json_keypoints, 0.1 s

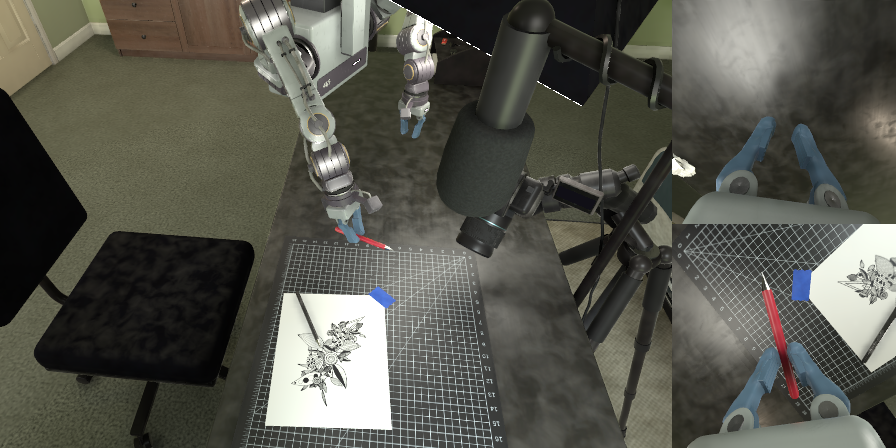R 379 -440 115, 33 3 -94, 6 -100 -1, 9. L 301 0 105, 0 0 -100, -99 11 0, 19. Base. Camera 684 -1010 770, -38 61 -70, 85 53 0
{"right": {"points": [338.8, -443.8, 228.5, 377.8, -426.1, 115.5, 379.4, -454.7, 115.2]}, "left": {"points": [300.4, 0.0, 225.2, 281.3, 2.1, 105.1, 320.4, -2.4, 105.3]}, "base": [0.0, 0.0, 0.000]}

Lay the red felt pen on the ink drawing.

{"right": {"points": [366.9, -504.0, 212.4, 408.1, -499.7, 99.3, 405.2, -519.5, 99.3]}, "left": {"points": [300.7, -0.1, 225.2, 281.5, 2.1, 105.2, 320.5, -2.4, 105.3]}, "base": [-0.1, 0.1, 0.000]}
